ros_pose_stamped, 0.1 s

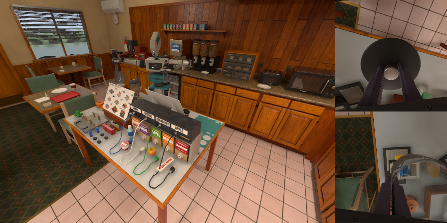R 442 -439 373, 8 3 -100, 60 80 7, 4. L 372 198 277, 21 0 -98, 1 100 0, 31. Base. Camera 2114 616 900, -84 -18 -52, -22 98 1
right_pose: {position: {x: 0.4416, y: -0.4389, z: 0.3732}, orientation: {x: 0.318, y: 0.947, z: 0.026, w: 0.031}}
right_gripper: {position: 0.0036}
left_pose: {position: {x: 0.3721, y: 0.1978, z: 0.2774}, orientation: {x: 0.003, y: 0.995, z: 0.000, w: 0.104}}
left_gripper: {position: 0.0307}
base: {forward: 0.0000, left: 0.0000, turn_left: 0.000}

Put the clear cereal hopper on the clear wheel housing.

right_pose: {position: {x: 0.4492, y: -0.4566, z: 0.3572}, orientation: {x: 0.323, y: 0.945, z: 0.025, w: 0.038}}
right_gripper: {position: 0.0005}
left_pose: {position: {x: 0.3719, y: 0.1981, z: 0.2781}, orientation: {x: 0.003, y: 0.995, z: 0.000, w: 0.104}}
left_gripper: {position: 0.0207}
